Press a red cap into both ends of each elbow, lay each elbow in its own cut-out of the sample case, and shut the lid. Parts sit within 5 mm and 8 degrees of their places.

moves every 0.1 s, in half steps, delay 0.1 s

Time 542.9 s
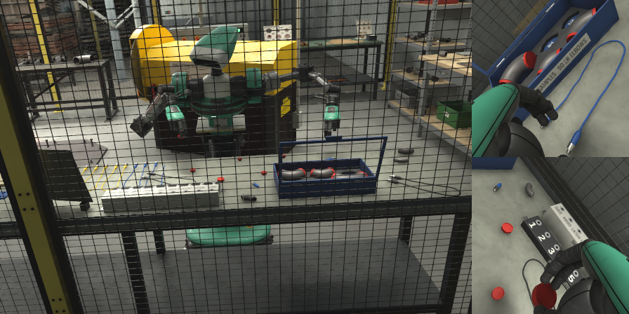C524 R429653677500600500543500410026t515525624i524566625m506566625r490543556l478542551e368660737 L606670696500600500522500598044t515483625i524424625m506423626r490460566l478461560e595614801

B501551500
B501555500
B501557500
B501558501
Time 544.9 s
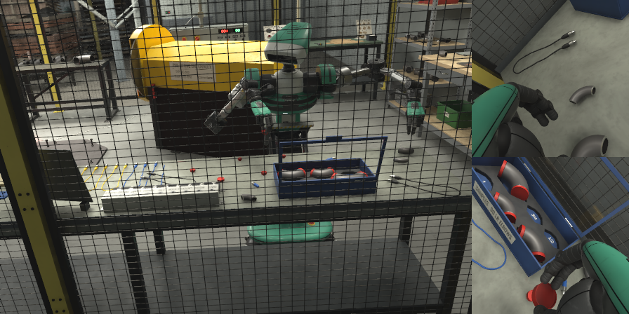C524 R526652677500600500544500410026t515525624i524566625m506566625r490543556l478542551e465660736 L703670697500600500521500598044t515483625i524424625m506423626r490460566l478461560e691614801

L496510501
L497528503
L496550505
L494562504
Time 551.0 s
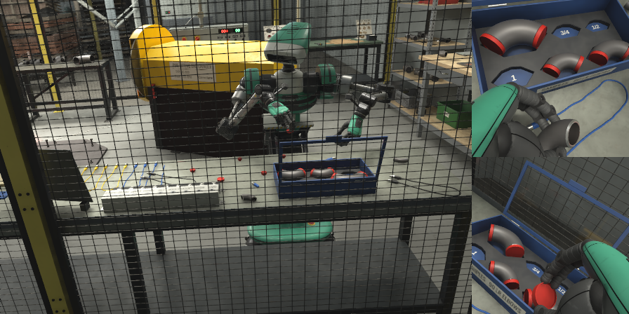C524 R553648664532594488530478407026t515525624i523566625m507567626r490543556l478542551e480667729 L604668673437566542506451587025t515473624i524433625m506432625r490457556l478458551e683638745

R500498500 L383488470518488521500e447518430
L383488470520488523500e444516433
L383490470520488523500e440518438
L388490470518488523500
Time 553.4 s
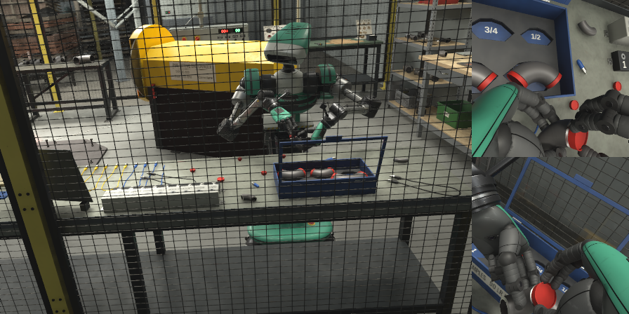C524 R555654661531594487531477408026t516525624i524566625m506566625r490543556l478542551e481669730 L562663663417535544510433574025t515473624i523433625m505432625r490457556l478458551e661645723

R500500500t502531489i498485496m499484494
R503506499t502532488i498485495m499484493
R506514500i498484495m499484493
R509526499l500501500
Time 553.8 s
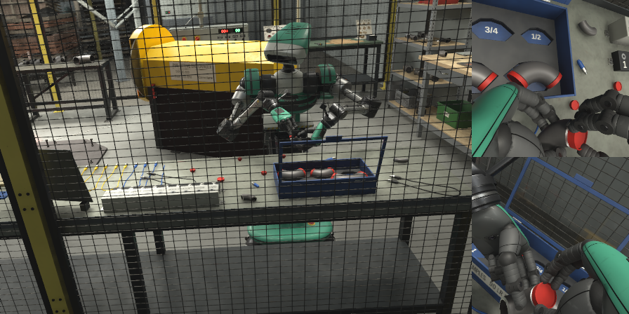C524 R556655661531594487531477408025t515526624i524565625m506566625r490543556l478541551e481670730 L562663663417535544510433574025t515473624i523433625m505432625r490457556l478458551e661645723

R513536498i497485495
R513538498
R511534499
R508528501501500503500
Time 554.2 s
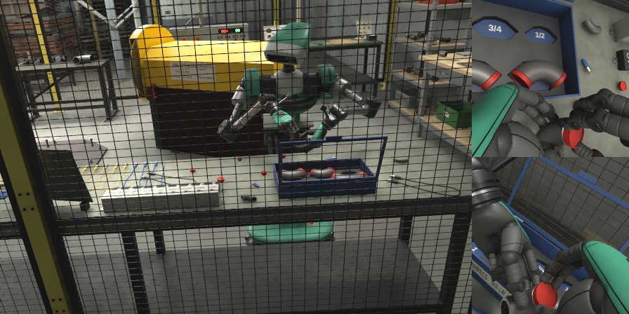C524 R557658660532594486530476408025t515526624i524565625m506566625r490543556l478542551e481671731 L563665663418536544509432573025t513469624i523429626m504428626r490457556l478458551e661645724

R506522500
R501512503
R497502503
R492486504502500501500
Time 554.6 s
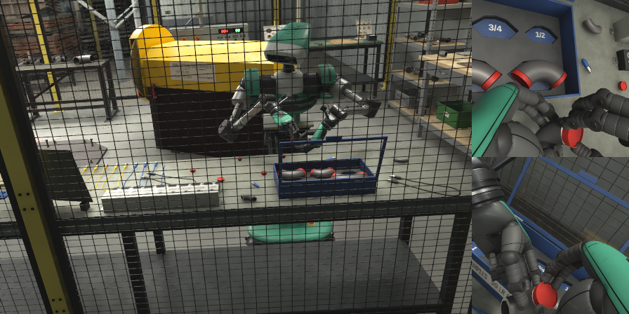C524 R557658660531594486530476408025t515526624i524565625m506565625r490543556l478542551e481671731 L563665663418536544509432573025t512468623i523429626m504427626r490457556l478458551e661645724

R489474507
R489472507
R491474503 L503498499t505466484i498520494m501520492
R493482502
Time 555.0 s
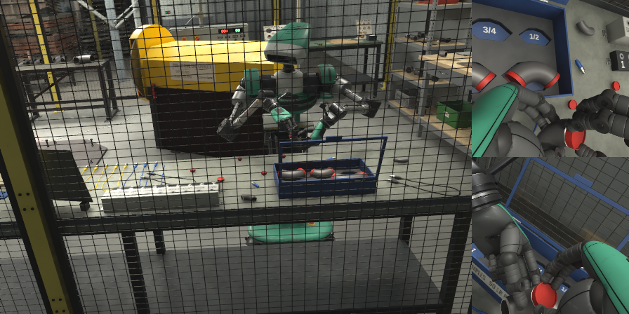C524 R555653661531594487530477408025t515526624i524565625m506566625r490543556l478542551e481669729 L561662663417535544511433574025t515472624i524432625m505432626r490457556l478458551e661645723

Li497516495m500516493
hold
hold
Rt501517496i499492498m500492497
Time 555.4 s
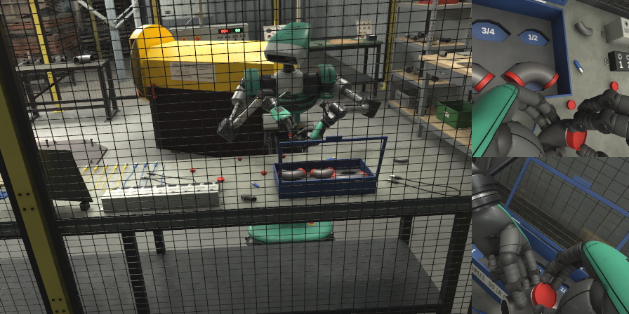C524 R555653661531594487530477408025t515526624i524565625m506566625r490543556l478542551e481669729 L561661663417535544511434574025t515472624i524432625m506432625r490457556l478458551e661645723

Rt500499500i500499500m500499500
R497488501i500501500m500501500
R497490501t500499500i500502500m500501500
Rt500495500i500506500m500506500r500499502l500499502
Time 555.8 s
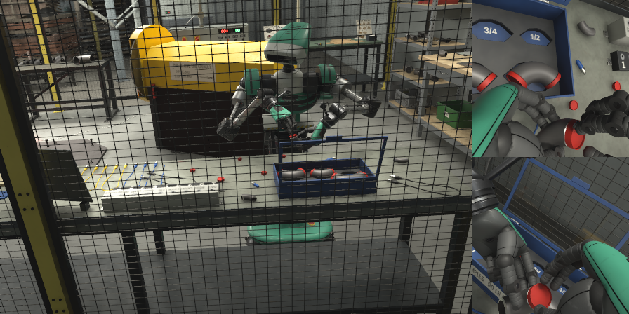C524 R555652661531594486530477408025t515525624i524565625m506566625r490543556l478542551e481669729 L562663663417535544511433574025t514471624i524431625m505430626r490457556l478458551e661645723

Rt500492500i500510500m500510500r501497504l500499503
Rm500508500r500498506l501498505
Rr500499503l501499503
Rt500499500r500500502
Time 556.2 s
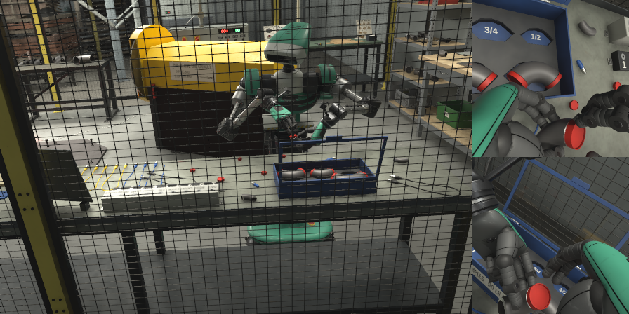C524 R555652662531594487530477408044t515517624i524576625m506576625r490540562l479540556e481668729 L562663663417535544510433574025t514471624i524431625m505430626r490457556l478458551e661645723

Rr500500502l500500502
R499498502
R499496502r500500502
R496492501r500500502l500500501 Lt504464483i498518494m500518493
R489482501r500500502
R471478499501498503500r500500502 L506496502497502497500
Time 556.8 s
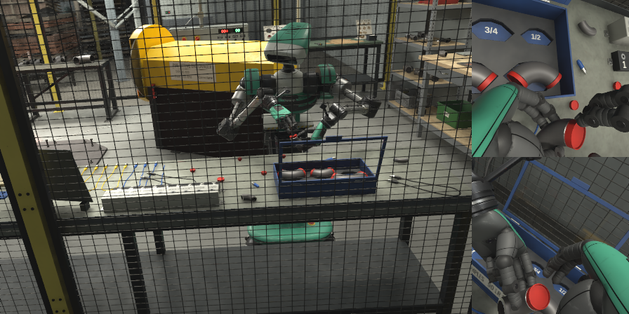C524 R554651662531594487530477408044t515517624i524576625m506576625r490540565l478540558e481668729 L562663663417535544510433574025t513470624i525431625m505430626r490457556l478458551e661645723

R447478495503496505500l500499501 L515494505492506491500
R423492490501492509500 L530488510482512484500
R404514484503490511500 L546482515472520476500
R394530478503488511500l501500501 L557478519468524470500
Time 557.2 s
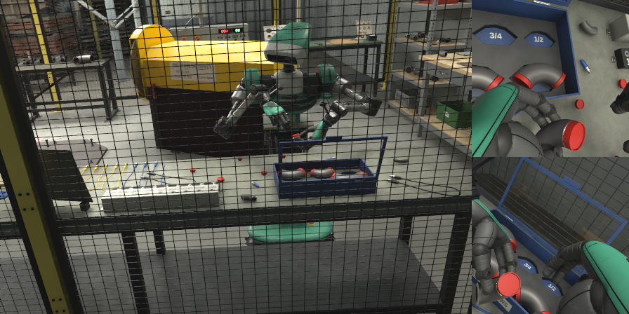C524 R544647661528595488534479408044t515517624i524576625m506576625r490540566l478539559e476665730 L566662664422543545510438577025t512470623i525432625m505429626r490457556l478458551e663643724

R392536475503488511500 L560478522464526467500
R392538475504488514500 L562478522462526467500t507465484m500520493e535464522
R392536475504488514500 L562478522464526467500e536466526
R392536475502490513500 L562480522465526465500e533470528
